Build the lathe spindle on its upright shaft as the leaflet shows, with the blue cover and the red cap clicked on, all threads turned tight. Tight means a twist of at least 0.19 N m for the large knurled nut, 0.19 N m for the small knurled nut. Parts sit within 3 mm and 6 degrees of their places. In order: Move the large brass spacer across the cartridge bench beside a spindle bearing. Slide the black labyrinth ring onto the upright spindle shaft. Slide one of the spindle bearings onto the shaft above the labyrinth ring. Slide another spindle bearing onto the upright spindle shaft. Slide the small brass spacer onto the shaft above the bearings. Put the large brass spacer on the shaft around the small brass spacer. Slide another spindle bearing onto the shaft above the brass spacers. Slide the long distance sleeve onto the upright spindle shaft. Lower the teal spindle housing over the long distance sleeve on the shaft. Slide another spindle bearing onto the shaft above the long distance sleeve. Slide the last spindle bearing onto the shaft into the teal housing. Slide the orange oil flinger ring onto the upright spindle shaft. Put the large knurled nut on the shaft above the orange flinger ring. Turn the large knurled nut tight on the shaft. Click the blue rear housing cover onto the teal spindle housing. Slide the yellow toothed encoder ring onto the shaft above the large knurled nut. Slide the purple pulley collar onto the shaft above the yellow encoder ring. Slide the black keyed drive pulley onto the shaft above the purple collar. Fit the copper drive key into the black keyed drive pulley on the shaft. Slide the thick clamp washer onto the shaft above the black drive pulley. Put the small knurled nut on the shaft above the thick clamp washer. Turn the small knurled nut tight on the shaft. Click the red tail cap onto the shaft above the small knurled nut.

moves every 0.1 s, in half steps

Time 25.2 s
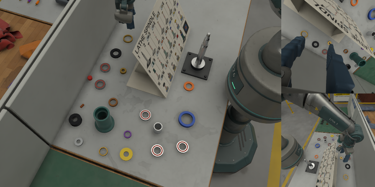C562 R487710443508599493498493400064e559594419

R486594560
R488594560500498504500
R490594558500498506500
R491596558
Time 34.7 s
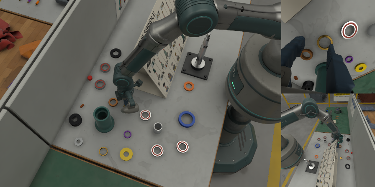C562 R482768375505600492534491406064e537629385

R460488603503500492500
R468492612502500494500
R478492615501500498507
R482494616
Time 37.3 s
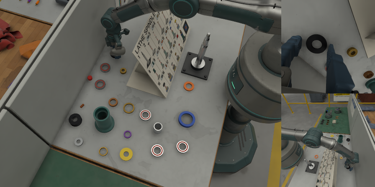C562 R467774449503599490533490406071e539657428

R504512501
R504514501
R503512499
R503508499
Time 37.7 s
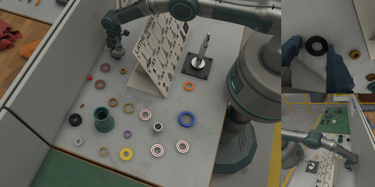C562 R467777450503599490533490406071e540661428

hold
R503502497500500500482
hold
hold
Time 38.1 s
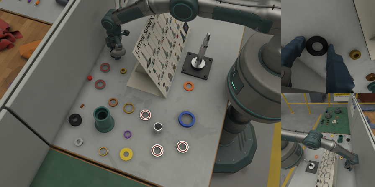C562 R467777450503599490533490406064e540662428

hold
hold
hold
R506502496500500500492
hold
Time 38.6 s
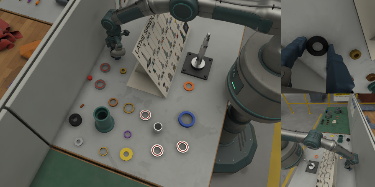C562 R467777450503600491533490406060e540661428

hold
hold
R506482496
R507460498501498498500
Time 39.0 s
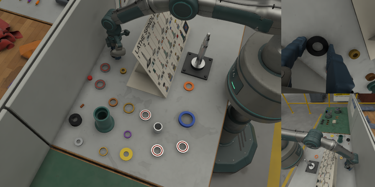C562 R467775450503600491533490406060e540660428

R516442522508496496500
R531442546513492494500
R542452574519488490500
R548466588522484487500
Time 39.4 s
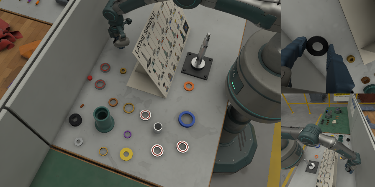C562 R474765462509600501540498408060e541649430

R542476586519482486500
R531480573513482486500
R517488542
R510494512504496497500
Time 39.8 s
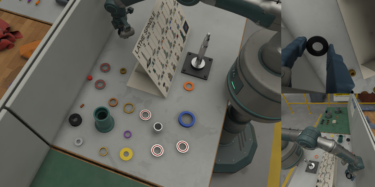C562 R479762475516598510548501412060e543649435

R504496497
hold
hold
B500505500
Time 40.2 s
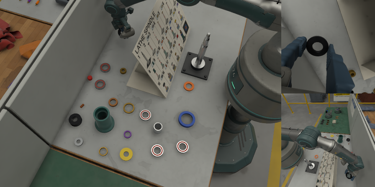C562 R479762475516598510549502413060e543649434

B500513500
B499522500
B499530500
B498538499
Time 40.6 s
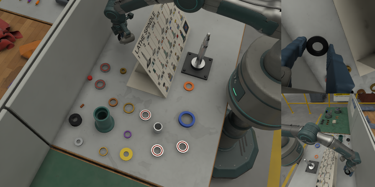C562 R479762466516598510549501413060e543649426

B498546499
B498553500
B498558500
B498562499
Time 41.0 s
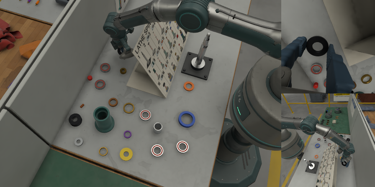C562 R480762441516598510549501413060e543649404

B498566499
B498569500
B497569500
B497569499
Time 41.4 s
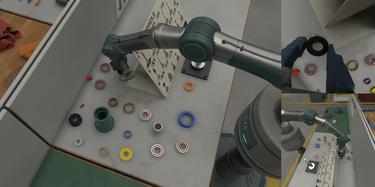C562 R480762411516598510549502413060e544649374

B497568499
B498566500
B498562500
B498557499
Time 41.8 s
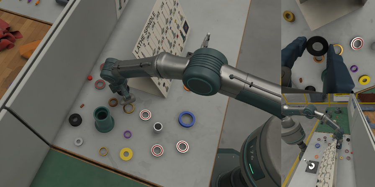C562 R481762383516598510548502412060e544649346

B498551499
B498544500
B499536500
B499528500
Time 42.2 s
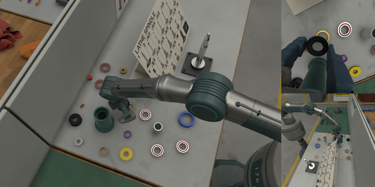C562 R481762365516598511548502412060e545649326

B499520500
B500511500
hold
hold
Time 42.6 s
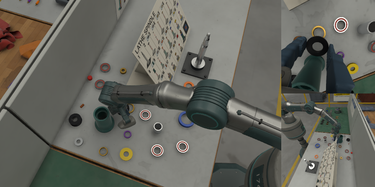C562 R481762361516598510548502412060e545649321

hold
hold
hold
hold
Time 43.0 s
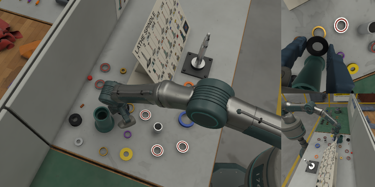C562 R481762362516598510548501412060e545649321

hold
R522496501497496501500
R544498503493492501500
R563498506490488501500
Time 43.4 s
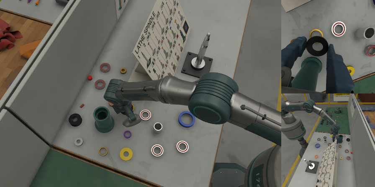C562 R487763362515599508552499415060e546645322

R578500506490486501500
R588500506489484503500
R597500507488482504500
R601500506488482504500
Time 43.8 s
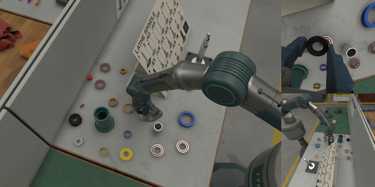C562 R504764364512599502561494421060e552631329

R602500505489482504500
R600504504490482502500
R598508504492482503500
R585518500493486504500
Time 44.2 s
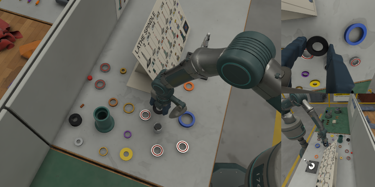C562 R525766365509600496572491431060e561622337

R568528500494488503500
R541534500
R520532498500498500500
R506518497
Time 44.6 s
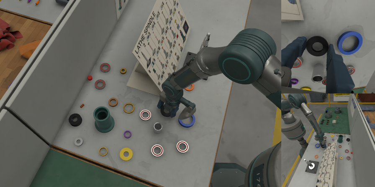C562 R535773366508600494576490435060e563625341

hold
hold
hold
R501506499
R501516499
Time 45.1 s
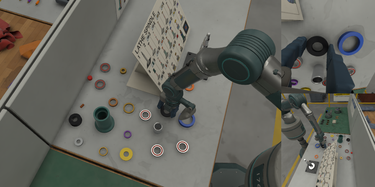C562 R535774366508600494576490435060e563626341

R503516497
R501508499500500500511
hold
hold
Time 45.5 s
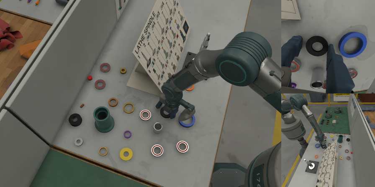C562 R535777366508599494576490435071e563629342

hold
hold
R504496496
R506494495
hold
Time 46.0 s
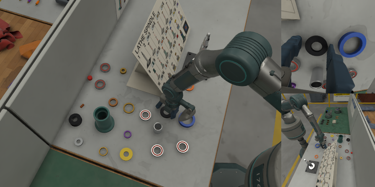C562 R536777365508599494576490435071e563628342

hold
hold
R501478499
R501458499499500501500
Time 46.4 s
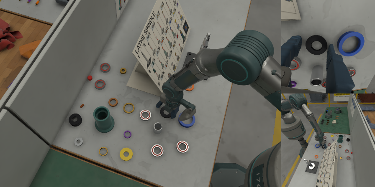C562 R536774365508600494576490435071e563627342

R500448497491500505500
R499450496484502509500
R496462496478504514500
R495476494471504518500
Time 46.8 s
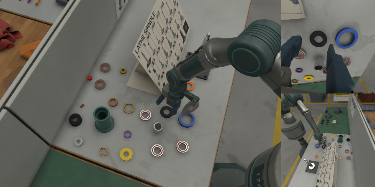C562 R535765365499598481576488436071e568620344

R495486491465504524500
R496490493464506529500
R499494490464506532500
R497498489466506534500
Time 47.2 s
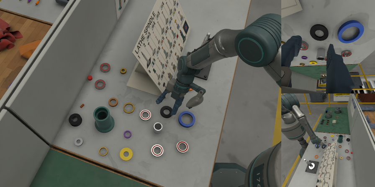C562 R534764364481589459576487436071e576624353

R498510490469506532500
R500518494477506527500
R501528496487504517500
R503532497495502509500
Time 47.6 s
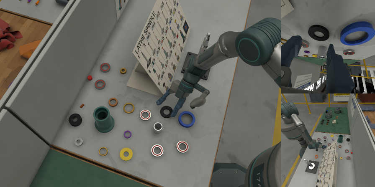C562 R533769363463576446576491436071e581636361

R503520497
hold
R503498497
R503498497
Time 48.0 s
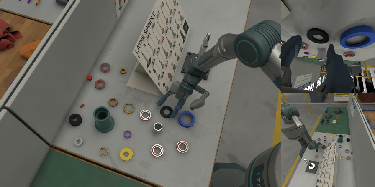C562 R533771363463575446576491435071e582639362

R501500499
R500506500
R500512500
R500516500
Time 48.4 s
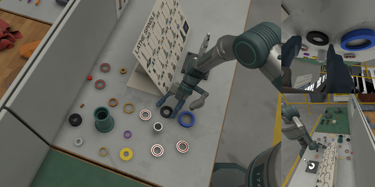C562 R533773363463575446576491436071e581641362

R500516500
R501510499
R503504497
R503504497500500500482
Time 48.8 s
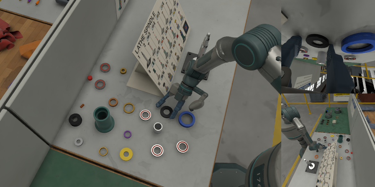C562 R533775363462575446576491435071e581643362

hold
hold
hold
hold
hold
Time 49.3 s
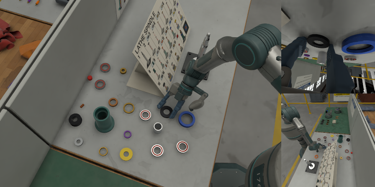C562 R533775364461575446576493435060e581643362

R504504493498500496492
hold
hold
hold
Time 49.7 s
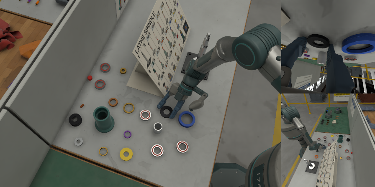C562 R533775364462575447576493435060e581643362

R506482494497500497500
R507458496
R513432509497502500500
R524418521496504502500
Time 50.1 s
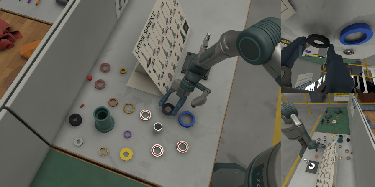C562 R535765365462575446575491434060e583636362

R535412536496506502500
R542410546496508502500
R544412557496510502500
R544416560496510502500
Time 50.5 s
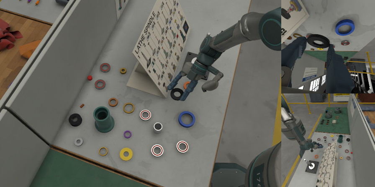C562 R544747376457573446570489430060e593622364

R543418562498512503500
R545418564500512503500
R547418563501512503500
R545420563500512500500
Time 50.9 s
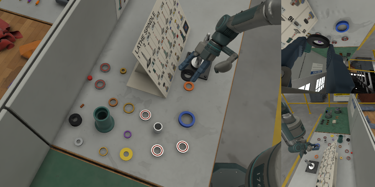C562 R554729390451572450564490423060e605613364

R544422565500510500500
R543422569503510499500
R543424570503510499500
R543426571503510499500
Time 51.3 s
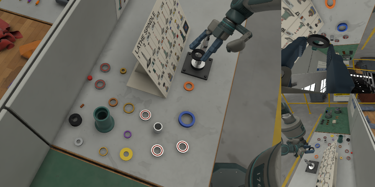C562 R562715403448573454558491419060e614606364

R546432576503510499500
R545440579504510497500
R543462576502510496500
R537486568501508498500
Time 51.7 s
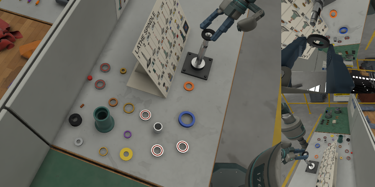C562 R571703421447575459552491415060e621608366

R525512543503506499500
R513528521
R506520502
R503504499
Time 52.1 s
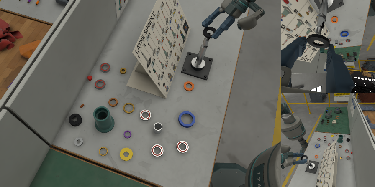C562 R574707427446575461549491414060e622614370

hold
R503496497500500500500
R503500499
R500512504
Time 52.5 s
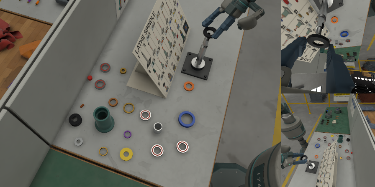C562 R575707428447575461549491414060e622615370

R499526508
R500544504
R502554501
R503556497
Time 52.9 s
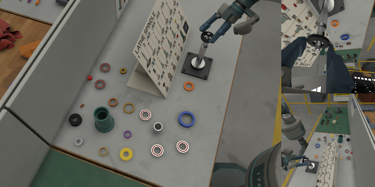C562 R574718429447575461550490414060e622622373

R504550495
R502540496
R501530498
R502524496
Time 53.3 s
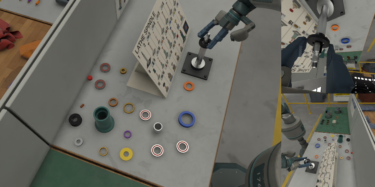C562 R574727429447575461549491414060e622628375

R503522497
R503524497
R503530497
R502540496
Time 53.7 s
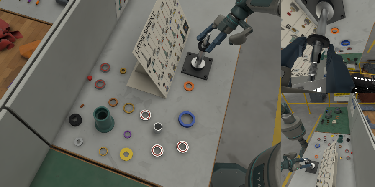C562 R574733429446575461550491414060e621632376

R502552496
R502562494
R502570494
R502572494
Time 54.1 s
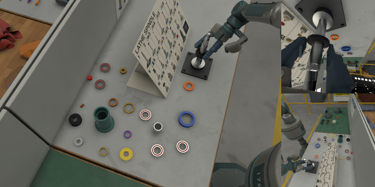C562 R574749429446575462549491414060e621643378

R502570494
R502562494
R502550494
R502538494
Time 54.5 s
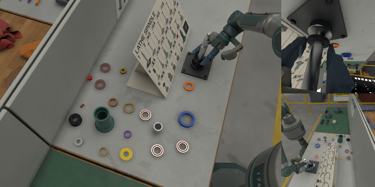C562 R574762430446575462549491413060e621656379

R503528493
R503518493
R503512493498500499511
hold
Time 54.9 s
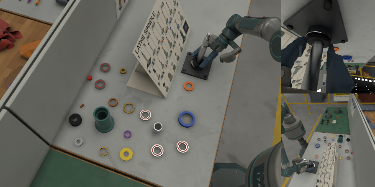C562 R574766430446575462549491413060e621661379

hold
hold
hold
R502498496
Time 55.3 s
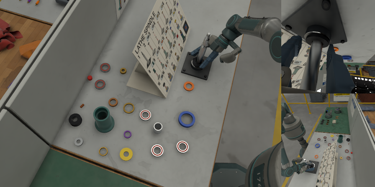C562 R574766429447575461549491414071e621661378

R503498493
hold
R503494497
hold
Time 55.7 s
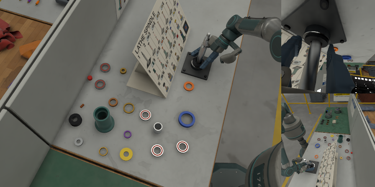C562 R575766428447575461549490414071e621661379

hold
R513478505
R524456514
R539436520502500501500
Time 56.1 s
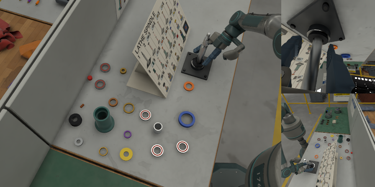C562 R578760431446575461549491413071e623658379

R548424520504502502500
R554406516505502504500
R550392510508502506500
R529382504510504507500
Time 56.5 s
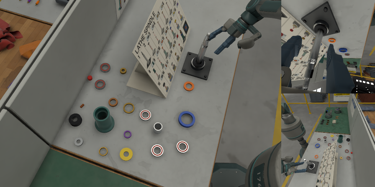C562 R589740434443575467547497412071e630640378

R505378498511502505500
R480382490511500505500
R459388483510500507500
R438404467509498508500
